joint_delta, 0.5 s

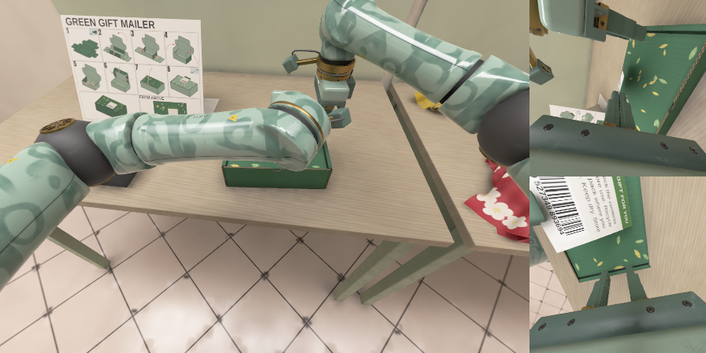R joints 103 16 -76 63 125 -125 0, 640 -119 908, 1 0 -100, 100 -1 1, 28. L joints 93 9 -81 108 69 -128 39, 588 -19 946, 83 1 -56, -56 3 -83, 0. Torso joints 198. Base. Camera 208 2 1226, 65 2 -76, 3 -100 0

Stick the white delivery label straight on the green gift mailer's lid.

R506407496418482514503500 L450506441515428522534500 B500500500
